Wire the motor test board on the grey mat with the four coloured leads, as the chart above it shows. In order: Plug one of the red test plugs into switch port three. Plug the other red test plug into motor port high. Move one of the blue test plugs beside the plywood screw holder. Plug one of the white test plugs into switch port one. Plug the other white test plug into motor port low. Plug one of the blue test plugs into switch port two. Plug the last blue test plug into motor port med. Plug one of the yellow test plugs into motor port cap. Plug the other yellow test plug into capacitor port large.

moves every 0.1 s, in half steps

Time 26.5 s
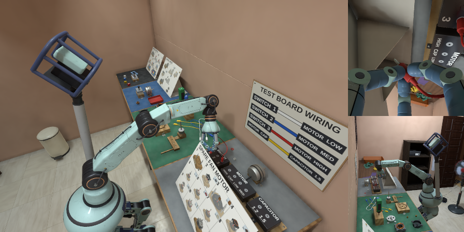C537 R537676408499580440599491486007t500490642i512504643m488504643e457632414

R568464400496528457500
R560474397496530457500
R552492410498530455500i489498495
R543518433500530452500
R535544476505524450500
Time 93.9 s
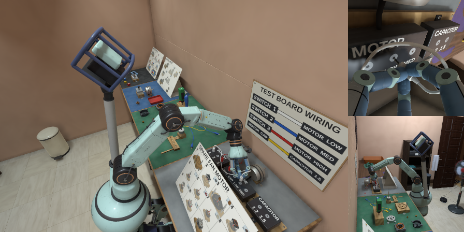C537 R567700382505572431498431428002t500494643i510502645m489503646e487618408

R497512494
R499510496
hold
R500502500
hold
hold
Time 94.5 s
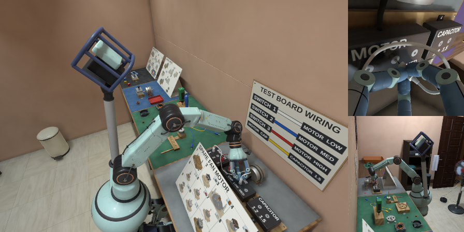C537 R567701382505572431498431428002t500494643i510502645m489503646e487618407

R500506502
R500510502
R500514502
R500516500
hold
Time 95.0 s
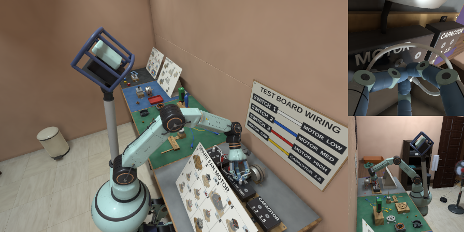C537 R567703382505572431498431428002t500495642i510502645m489503646e488619408

hold
hold
Rt500501499i488497494m513496493
Rt500493502i497502498m503502498
Rt500486504i506507501m495506501
Rt500486504i507508502m493507501
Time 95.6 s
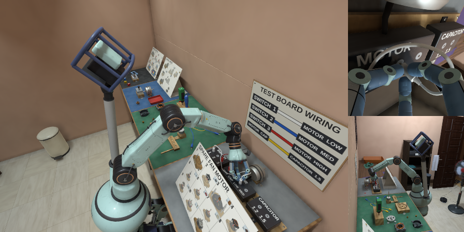C537 R567704382505572431498431428013t500485645i513505645m487506646e488619408

R500502498i508508502m492507502
Ri506506502m495504501
Rt500499500i502502500m499501500
Ri499499500
R500492498510496501500
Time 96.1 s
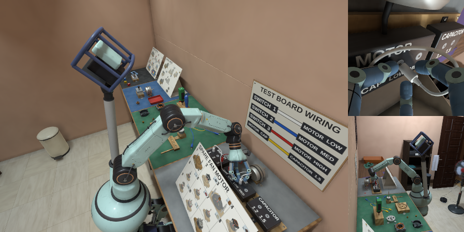C537 R567704382505573431498431427026t500480646i518511647m482511647e488619408

R501482496521492507500
R499478494527492510500
R501478496527492510500
R500486498517494506500
hold
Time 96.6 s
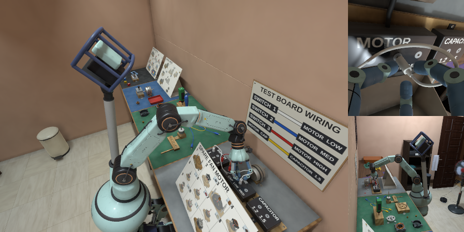C537 R567700381504585447507447416025t500479646i517510647m482511647e484614403

R502498500
Rt500503500i497498500m503498500
R500500500t500505500i496498500m504497500
Rt500505500i496498500m504497500
Rt500505500i495497500m504497500
